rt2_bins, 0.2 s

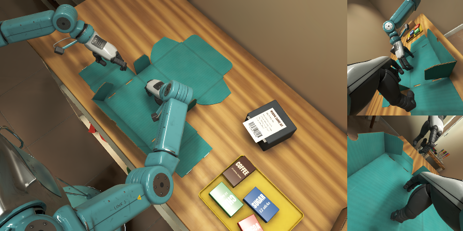R 560 -18 796, 1 1 -100, 18 98 1, 72, tips 15 1 124, 20 88 125, 4 88 125. L 521 150 873, 9 -13 -99, -37 92 -15, 36, tips 15 -12 111, 15 -82 112, 6 -43 75. Base. Camera 217 -461 1858, 29 31 -90, 71 -71 -2

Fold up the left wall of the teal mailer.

0 128 128 128 128 128 128 74 128 128 128 128 128 128 128 128 128 135 160 116 133 122 140 161 128 128 128 128 128 128 128 128 128 128 128 128
